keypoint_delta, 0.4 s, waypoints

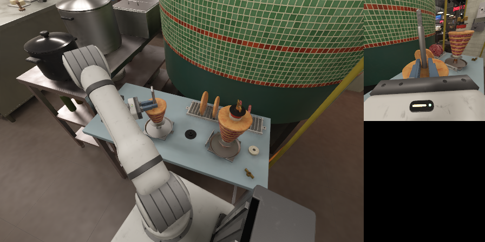R -137 602 609, 94 0 33, 33 0 -94, 19. Base. Head -61 50. Camera 1587, 0 77 64, 100 0 0

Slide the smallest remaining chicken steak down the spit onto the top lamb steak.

R478489491503504493499504501 B500500500 E500500
